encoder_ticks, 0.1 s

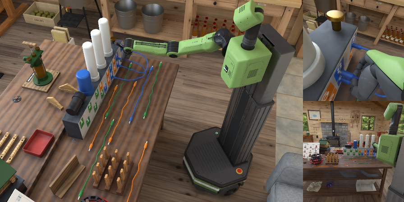R joints 45 36 46 -84 111, 572 -586 902, 43 1 -90, -56 -78 -28, 0, tips 16 37 106, 19 55 108, 6 45 62, -10 43 56. Torso joints 726. Base. Camera 909 977 2345, -22 -61 -76, -94 33 0
2555,2458,2574,1090,3306,0,16,37,106,19,55,108,6,45,62,-10,43,56,726,0,0,2048

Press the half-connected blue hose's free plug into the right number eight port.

2574,2456,2546,1114,3309,0,20,53,97,22,39,99,6,45,63,-10,42,56,726,0,0,2048
